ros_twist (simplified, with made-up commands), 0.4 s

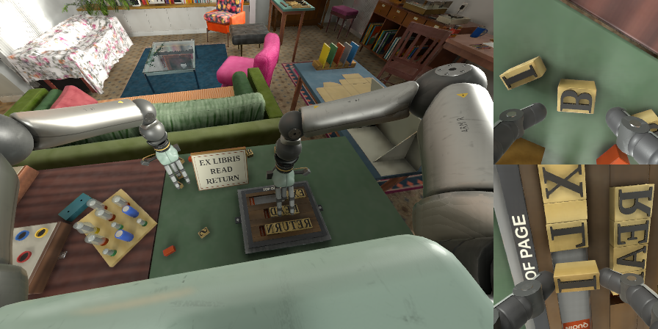R 397 -182 79, -15 0 -99, -99 1 15, 33, tips 0 -25 145, 23 92 137, 0 25 147, -23 92 137. L 591 244 55, -3 -1 -100, 91 41 -3, 49, tips 0 35 145, 23 -103 129, 0 -32 147, -23 -102 129. Base. Head -9 54. Camera 128 -11 681, 57 -9 -81, -15 -99 0

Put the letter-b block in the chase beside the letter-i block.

right_twist: {linear: {x: 0.001, y: -0.007, z: -0.024}, angular: {x: 0.00, y: 0.00, z: 0.00}}
right_gripper: {position: 0.018}
right_thumb: {thumb_x: 0.000, thumb_y: 0.000, thumb_z: 0.000}
right_index: {index_x: 0.000, index_y: 0.000, index_z: 0.000}
right_middle: {middle_x: 0.000, middle_y: 0.000, middle_z: 0.000}
right_ring: {ring_x: 0.000, ring_y: 0.000, ring_z: 0.000}
left_twist: {linear: {x: -0.002, y: 0.001, z: -0.015}, angular: {x: 0.00, y: 0.00, z: 0.02}}
left_gripper: {position: 0.046}
left_thumb: {thumb_x: 0.000, thumb_y: 0.000, thumb_z: 0.000}
left_index: {index_x: 0.000, index_y: 0.000, index_z: 0.000}
left_middle: {middle_x: 0.000, middle_y: 0.006, middle_z: 0.000}
left_ring: {ring_x: 0.000, ring_y: 0.000, ring_z: 0.000}
cmd_vel: {linear: {x: 0.000, y: 0.000}, angular: {z: 0.000}}
head: {pan: 0.00, tilt: 0.00}
